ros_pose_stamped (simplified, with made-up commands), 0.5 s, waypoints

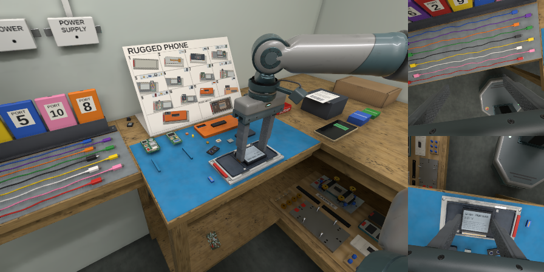R 456 -367 34, 0 0 -100, -7 100 0, 71. L 554 248 227, 0 0 -100, 0 -100 0, 128. Base. Head -28 34. Camera 132 -42 383, 73 -39 -56, -47 -88 0
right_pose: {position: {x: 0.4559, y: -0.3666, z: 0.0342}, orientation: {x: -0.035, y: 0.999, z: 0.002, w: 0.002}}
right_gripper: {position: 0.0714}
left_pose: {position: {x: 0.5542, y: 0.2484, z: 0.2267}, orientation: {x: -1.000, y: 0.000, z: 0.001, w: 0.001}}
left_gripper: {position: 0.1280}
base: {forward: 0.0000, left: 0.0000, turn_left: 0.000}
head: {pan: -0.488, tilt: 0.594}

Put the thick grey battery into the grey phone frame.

right_pose: {position: {x: 0.4559, y: -0.3667, z: 0.0358}, orientation: {x: -0.035, y: 0.999, z: 0.002, w: 0.002}}
right_gripper: {position: 0.0864}
left_pose: {position: {x: 0.5542, y: 0.2483, z: 0.2267}, orientation: {x: -1.000, y: -0.001, z: 0.001, w: 0.001}}
